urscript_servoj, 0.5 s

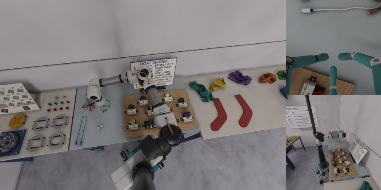R joints 91 22 -99 86 -91 82 -80, 532 1 134, 3 -3 -100, 81 -59 4, 24, tips 0 -18 200, 16 9 199, -16 9 199. Torso joints 445. Base. Camera 37 -41 1099, 37 -27 -89, -59 -81 0
servoj([1.5890, 0.3896, -1.7273, 1.4955, -1.5905, 1.4298, -1.4012])
rq_move(220)
set_thumb([0.000, -0.018, 0.200])
set_index([0.016, 0.009, 0.199])
set_middle([-0.016, 0.009, 0.199])
set_torso([0.445])
set_base([0.000, 0.000, 0.0000])

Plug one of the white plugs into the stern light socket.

servoj([1.5904, 0.4039, -1.7264, 1.5111, -1.5918, 1.4263, -1.3993])
set_middle([-0.016, 0.010, 0.199])
set_base([0.046, 0.046, 0.0505])
